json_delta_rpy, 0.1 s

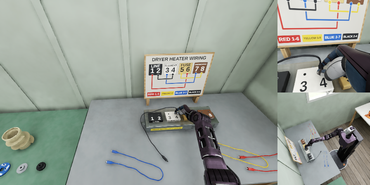R 617 -271 920, 35 52 -78, 87 -48 7, 1, tips 13 30 104, 13 50 106, 6 38 53, -8 36 47, -18 35 43. Base. Head -3 42. Camera 134 -8 1537, 74 -4 -67, -5 -100 0

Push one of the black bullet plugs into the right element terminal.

{"arm": {"grip": 0.02, "thumb": {"thumb_x": 0.2, "thumb_y": -4.4, "thumb_z": 1.1}, "index": {"index_x": -1.3, "index_y": 6.1, "index_z": 1.0}}}
